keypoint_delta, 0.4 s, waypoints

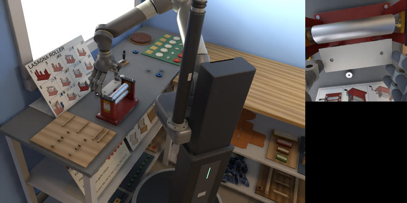R -175 872 1239, 3 100 -2, -61 0 -79, 128, tips 0 -78 175, 30 78 177, 0 73 178, -30 73 178. Base. Camera 1870, 5 62 79, 100 -8 0

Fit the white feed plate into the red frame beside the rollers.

R500518501497500497502499504t500503501i500494501m500501500r500501500 B500500500
